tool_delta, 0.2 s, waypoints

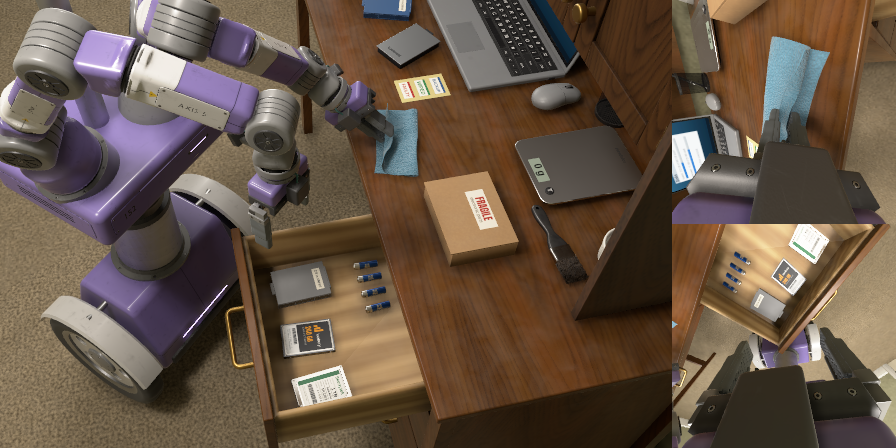R -86 977 723, 0 100 0, -54 0 -84, 94. L 99 1117 1045, 72 69 -5, -69 72 5, 15. Camera 1300, 0 81 59, 100 0 0

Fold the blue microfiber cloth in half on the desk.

R500500500 L500500500500500500508
